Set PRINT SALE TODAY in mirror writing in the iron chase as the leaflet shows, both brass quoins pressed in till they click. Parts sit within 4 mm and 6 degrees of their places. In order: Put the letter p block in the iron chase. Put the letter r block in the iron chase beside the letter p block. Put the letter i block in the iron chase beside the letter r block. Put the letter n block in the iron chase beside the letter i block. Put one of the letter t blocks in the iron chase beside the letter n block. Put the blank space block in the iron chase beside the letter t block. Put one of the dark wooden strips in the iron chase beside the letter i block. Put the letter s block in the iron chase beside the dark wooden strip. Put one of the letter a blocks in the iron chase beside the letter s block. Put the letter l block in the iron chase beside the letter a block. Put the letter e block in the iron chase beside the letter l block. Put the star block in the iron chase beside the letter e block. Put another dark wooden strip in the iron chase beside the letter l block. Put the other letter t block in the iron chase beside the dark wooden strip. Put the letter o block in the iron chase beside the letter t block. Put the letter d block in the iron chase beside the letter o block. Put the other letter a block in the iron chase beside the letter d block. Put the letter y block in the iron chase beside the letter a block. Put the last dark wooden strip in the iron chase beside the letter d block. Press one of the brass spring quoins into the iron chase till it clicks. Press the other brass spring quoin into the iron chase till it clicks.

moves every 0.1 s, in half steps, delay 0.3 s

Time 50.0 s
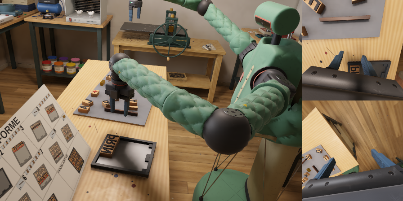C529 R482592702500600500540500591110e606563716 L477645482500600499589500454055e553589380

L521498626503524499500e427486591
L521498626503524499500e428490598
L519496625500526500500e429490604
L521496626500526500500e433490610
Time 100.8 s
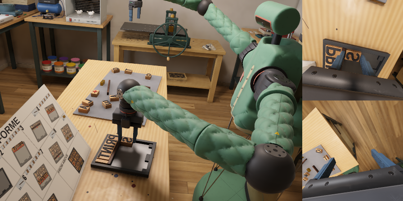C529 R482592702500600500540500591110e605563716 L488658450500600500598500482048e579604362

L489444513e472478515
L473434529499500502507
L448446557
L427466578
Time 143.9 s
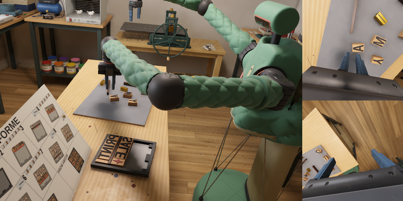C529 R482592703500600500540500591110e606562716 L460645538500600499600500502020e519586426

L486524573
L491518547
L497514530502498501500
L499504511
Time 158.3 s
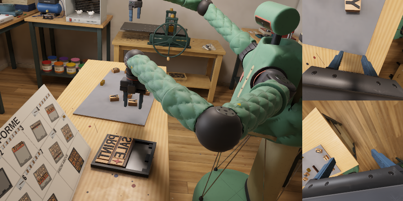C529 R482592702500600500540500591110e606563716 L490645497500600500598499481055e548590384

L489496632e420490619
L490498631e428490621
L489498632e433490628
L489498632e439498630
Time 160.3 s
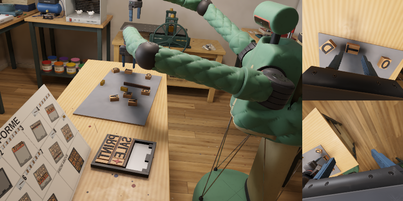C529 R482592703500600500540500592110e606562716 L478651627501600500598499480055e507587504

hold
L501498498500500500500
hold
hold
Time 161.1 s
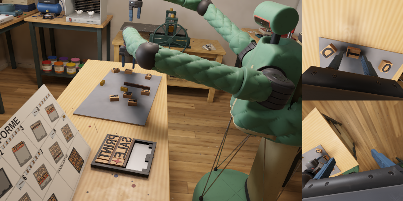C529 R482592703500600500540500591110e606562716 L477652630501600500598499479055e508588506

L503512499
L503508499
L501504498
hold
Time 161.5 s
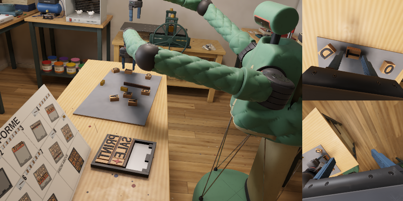C529 R482592703500600500540500591110e606562716 L478655629500600500598500478055e507589505

hold
L504496497500500500482
hold
hold
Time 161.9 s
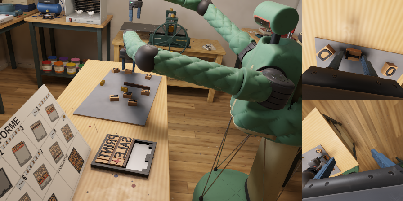C529 R482592703500600500540500591110e606562716 L478657629500600500598500478055e507590505

hold
L501496498
L501496498500500500493
hold
L502496496500500500504
hold
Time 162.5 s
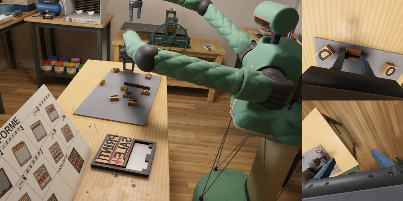C529 R482592703500600500540500591110e606562716 L478657629500600500598500478044e507590505

hold
hold
L503498499
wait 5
L503498495
hold
L503498495
hold
hold
L502482496
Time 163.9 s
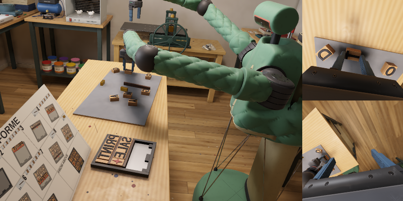C529 R482592703500600500540500591110e606562716 L478657629500600500598500478044e507590505

L504462493e504490511
L505438476e503476490
L509426449e500472464
L513438410e496478427
L518468382e495492397
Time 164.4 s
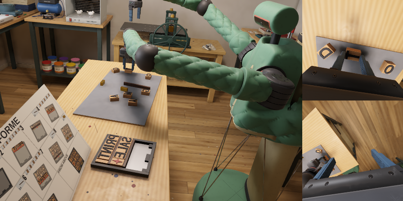C529 R482592703500600500540500591110e606562716 L478654628500600500598500478044e507588504

L517486368501500498500e497502383
L517494364e502506377
L518498367e508508384
L519498365498498499500e514510380
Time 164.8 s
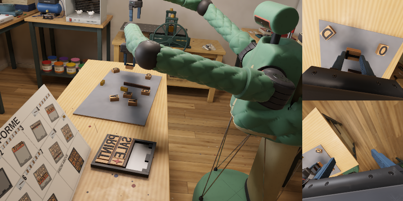C529 R482592703500600500540500592110e606562716 L480643612499600500598501478044e507581487

L520498367e519512383
L520498363e526512383
L520498363e532512384
L519500365e536516389
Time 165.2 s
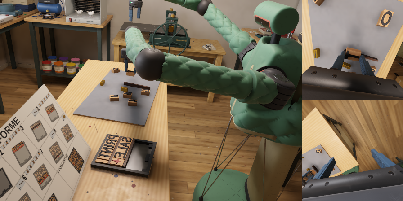C529 R482592703500600500540500591110e606562716 L484642584499600501598501479044e509581460

L517498364e544514388
L518498367e549518390
L519498365499498497500e556520389
L520498363e562522390
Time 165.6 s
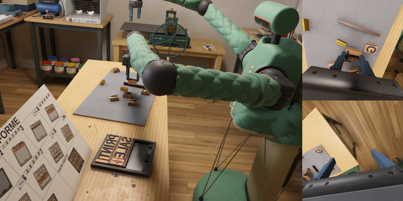C529 R482592703500600500540500591110e606562716 L488642556499600500598501479044e517582432

L519496365e568524393
L519498365e574522398
L519498365500498500500e579528403
L518498367e581528411
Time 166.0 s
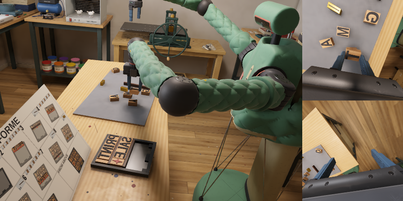C529 R482592703500600500540500591110e606563716 L491643529500600500598500480044e529585408

L518498362e589526412
L518500367
L519498369
L517502368
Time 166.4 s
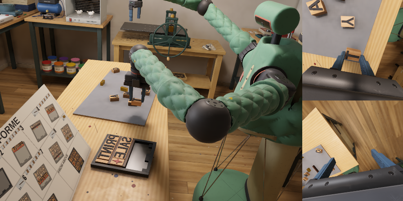C529 R482592703500600500540500591110e606562716 L495642500500600501598500481044e548589385

L518510375
L518520382e587528449
L515526401
L513526424
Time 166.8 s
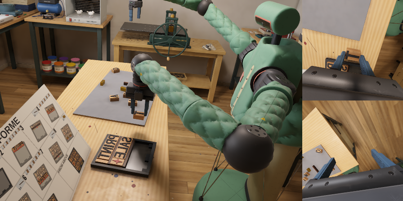C529 R482592702500600500540500591110e606563716 L498643473500600501598500481044e569597368

L508522448498498499500
L504512469
L504504487
hold
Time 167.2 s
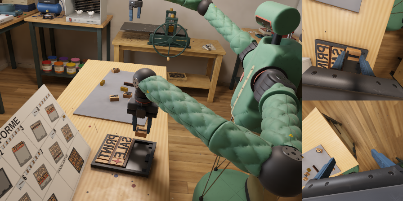C529 R482592702500600500540500591110e605563716 L501648451500600501598500481044e587603358

hold
L502496501
hold
hold
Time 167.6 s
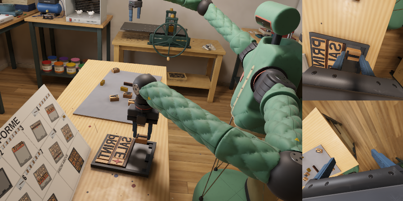C529 R482592702500600500540500592110e605563716 L502651446501600500598499482044e590604357

hold
hold
L501496503
L500496504
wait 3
L504506502499500502500
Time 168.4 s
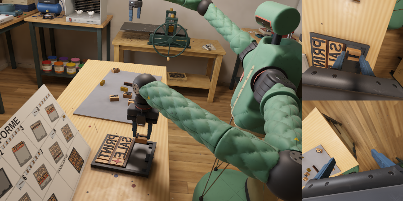C529 R482592702500600500540500591110e605563716 L502651447501600500598499482044e590604357

L504518502
L502524501
L502522501
L502520501
L501516503
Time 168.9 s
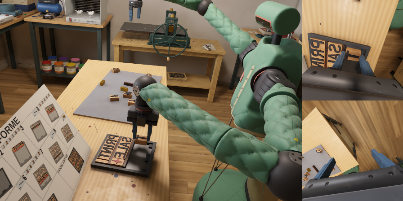C529 R482592702500600500540500591110e605563716 L502653447500600500598500482044e590605357

L500510504501500503500
L500504504
hold
L502498501500500500510
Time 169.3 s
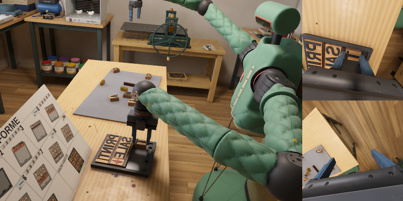C529 R482592702500600500540500591110e605563716 L501658447500600500598500482044e590605357

L502498501500500500504
hold
hold
hold
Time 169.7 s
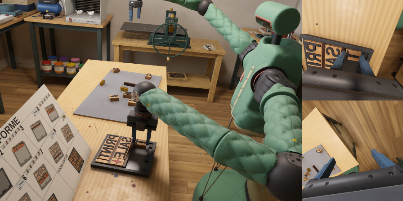C529 R482592702500600500540500591110e605563716 L501658448499600500598501482052e590605357

hold
hold
L504480502
L505462504
L504442524500492500500
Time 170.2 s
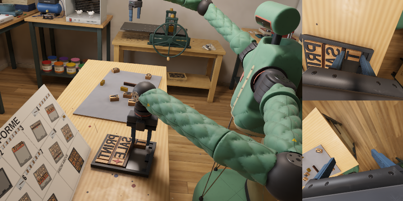C529 R482592702500600500540500591110e605563716 L501658448499600500598501482048e590605357

L502432550500484500507
L506446588498478499500e422462537
L506470614500474500500
L508486633500470500500
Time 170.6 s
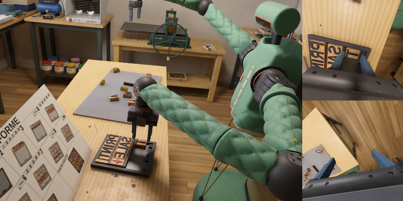C529 R482592702500600500540500591110e605563716 L502652449499600500599501484048e589604357

L509494636501466498500e388468570
L509496631501466498500e393464574
L510496630500466500500e393466582
L508496629502466501500e397472588
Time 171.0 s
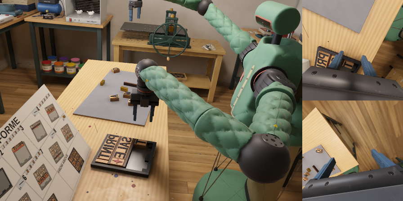C529 R482592702500600500540500591110e605563716 L502645471499600500600501502055e572597366

L508498629502464501500e400472596
L508498631502462501500e402470606
L508496629500464500500e407474608
L508496631502464501500e412476617
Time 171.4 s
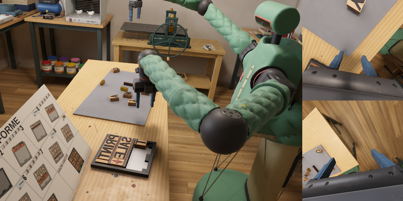C529 R482592702500600500540500592110e606563716 L504645499500600499596500527055e551590382

L508498629502462501500e419484616
L509498627502462501500e427484618
L508498629503462499500e432484625
L508498631503462499500e439486630
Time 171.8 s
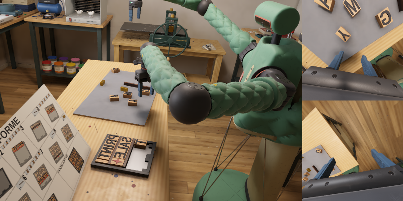C529 R482592703500600500540500591110e606563716 L505645527500600499585501552055e532583404

L508498626500464500500e447488632
L508498629502466501500e453490637
L508496629502466501500e461492635
L508498626502466501500e467498635
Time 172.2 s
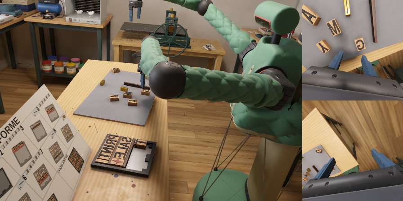C529 R482592703500600500540500591110e606563716 L507645554500600500568500573055e519578429

L508500629502466501500e473500638
L507510622502470501500e479508630
L507518613502474501500e485514622
L505524596502478501500e489522608
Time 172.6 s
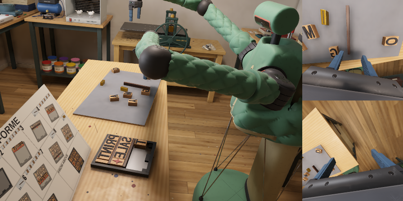C529 R482592703500600500540500591110e606563716 L508645582500600499547500588055e511575457

L503524572502482501500e494522586
L504520546502488501500
L504512529502492501500
L501504512
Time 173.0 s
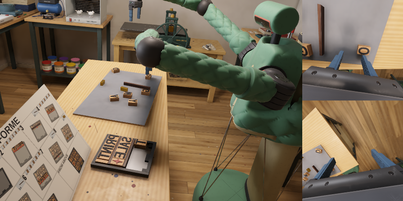C529 R482592703500600500540500592110e606562716 L509649607501600499529501596055e508575481

hold
hold
hold
hold
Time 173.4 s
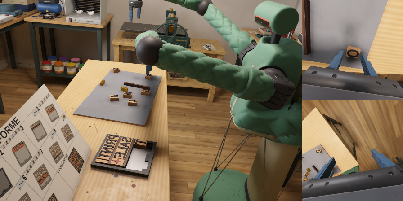C529 R482592703500600500540500592110e606562716 L510652614500600500522500598055e508577489

hold
L503496495
L504498493
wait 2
L501496498
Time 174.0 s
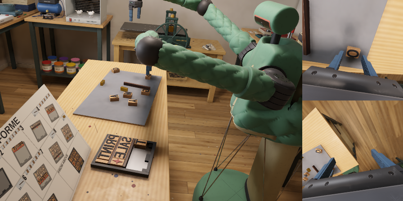C529 R482592703500600500540500591110e606562716 L510652614500600500522500597055e508577489

hold
L501500498
L502506501500498500500
L502512501
L503516499499498502500
L504514497
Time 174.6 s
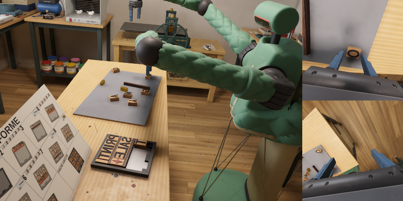C529 R482592703500600500540500591110e606562716 L510653614500600500522500597055e508577489

L503508499
L501502498
L501500498
L502498496502500501483
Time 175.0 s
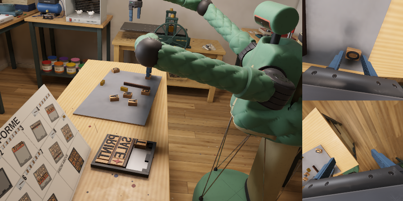C529 R482592703500600500540500591110e606562716 L510656614500600499521501598055e508579490

hold
hold
hold
hold
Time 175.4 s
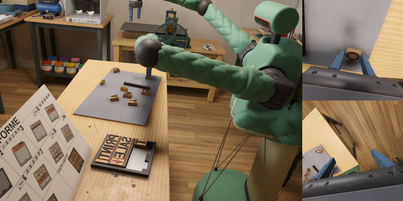C529 R482592703500600500540500591110e606562716 L510657614499600500521500598044e507579490

L501496498500500500493
hold
L503496499500500500504
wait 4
L502482496
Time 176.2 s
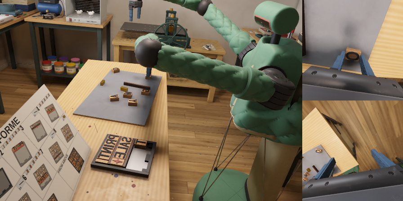C529 R482592703500600500540500591110e606562716 L510657614499600500521500598044e507579490

L501464494
L500440478500506500500e504480487
L500428455500514500500e505476462
L497440419501522498500e504486428
L495466386501526498500e504502400
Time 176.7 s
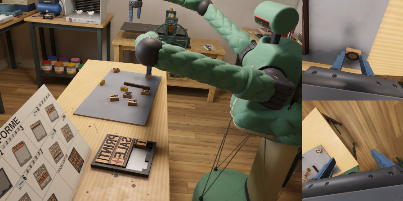C529 R482592703500600500540500591110e606562716 L510652614499600500521500598044e508578489

L494486370498528499500e506514387
L494494366498530499500e510520383
L494498370498530499500e516520385
L494498370500532500500e524520383
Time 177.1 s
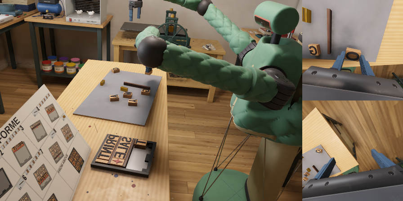C529 R482592703500600500540500592110e606562716 L509642596500600501537499593044e509573473

L496498371500532500500
L495498369498534499500
L494498366498534499500e542528382
L494498370498534499500e547524390
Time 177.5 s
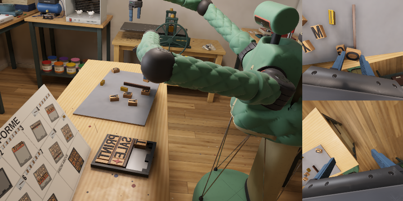C529 R482592703500600500540500591110e606562716 L507642569500600501557500582044e514575446

L495498369498534499500e553528390
L495498369498536499500e559534393
L493498368500536500500e567532395
L492498369500536500500e571532399
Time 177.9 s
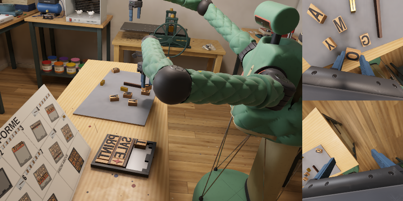C529 R482592702500600500540500591110e606562716 L506642541500600500575500566044e523579419

L495496369500534500500e577528406
L496498371498534499500e578528413
L495498373497534501500
L493498372499534502500
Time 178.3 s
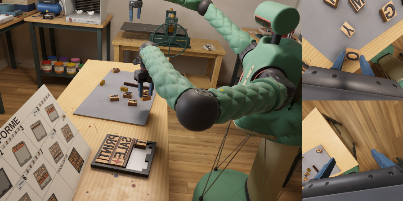C529 R482592703500600500540500591110e606563716 L504642514500600501590499544044e539586395

L493498372500532500500
L493498368498532499500e583530438
L495498369498532499500e582526446
L495502373499530502500e581526453
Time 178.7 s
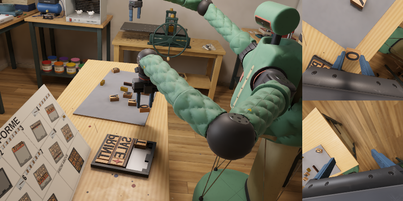C529 R482592702500600500540500591110e606563716 L503642487500600500598500520044e557592376

L494512379499528502500
L494520388500524500500
L495526404498520499500
L497526425497516501500
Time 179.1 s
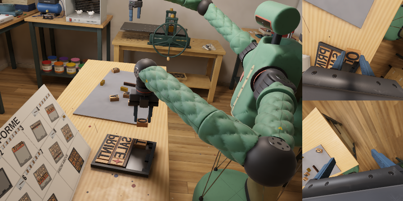C529 R482592702500600500540500591110e606563716 L501643460500600500600500498044e578599363

L499520453499512502500
L501512470500508500500
L502504487
hold
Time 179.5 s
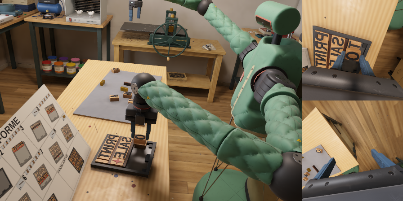C529 R482592702500600500540500591110e605563716 L500649441500600500599500484044e591604356

hold
hold
hold
hold
L503496504
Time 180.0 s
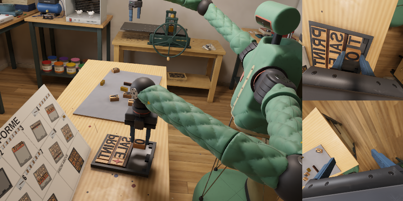C529 R482592702500600500540500592110e605563716 L500650438501600500598499482044e594606355

L502496505
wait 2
L502496501
hold
L502502501
L504512502501500503500
L504520502
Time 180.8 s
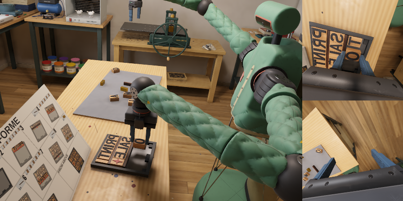C529 R482592702500600500540500591110e605563716 L500650439501600500598499482044e594606355

L504522502
L501520503
L501518503
L500512504
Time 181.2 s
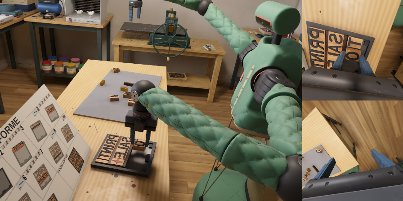C529 R482592702500600500540500591110e605563716 L500654439500600500598500482044e595606355

L500504504
L501500503
L504498502500500500510
L504496502500500500504
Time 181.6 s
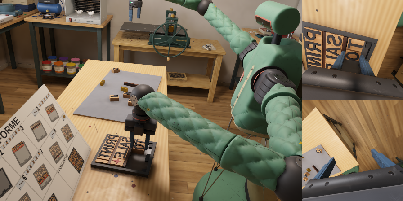C529 R482592702500600500540500591110e605563716 L500658440500600500598500482044e594607355

hold
hold
hold
hold
